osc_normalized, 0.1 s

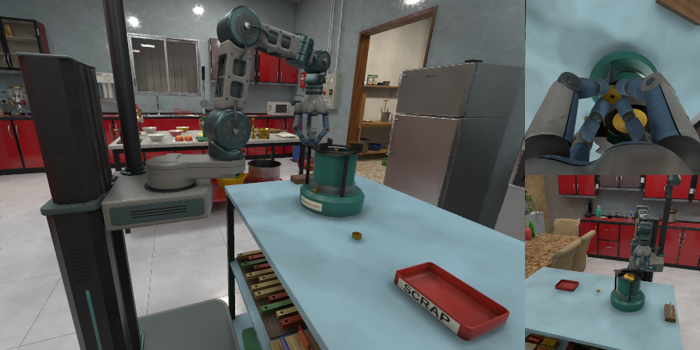R 541 27 235, 0 0 -100, 93 -38 0, 19, tips 0 -20 156, 19 0 157, 0 18 157, -18 0 157. Base. Camera 72 -758 374, 33 90 -29, 94 -34 2

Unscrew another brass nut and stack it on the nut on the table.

[-0.003, 0.002, 0.000, 0.001, 0.007, 0.333, 0.95, 0.000, 0.000, 0.000, 0.000, 0.000, 0.000, 0.000, 0.000, 0.000, 0.000, 0.000, 0.000, 0.000, 0.000, 0.000]
